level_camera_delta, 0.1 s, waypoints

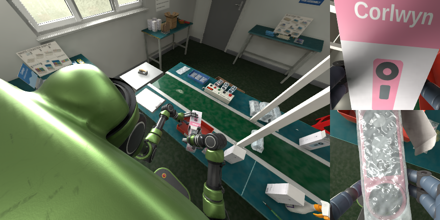R 172 704 226, 7 99 16, 95 -1 -32, 51, tips 0 -34 145, 12 34 147, -12 34 146. L 234 754 436, 99 3 -15, -6 98 -17, 65, tips 0 41 145, 12 -42 147, -12 -42 147. Base. Camera 946, 0 82 57, 100 0 0

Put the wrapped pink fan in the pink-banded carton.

R514510545496500503486t500526493i500477494m500478495 L500500500500500500486t500494499i500506500m500506500 B500501500
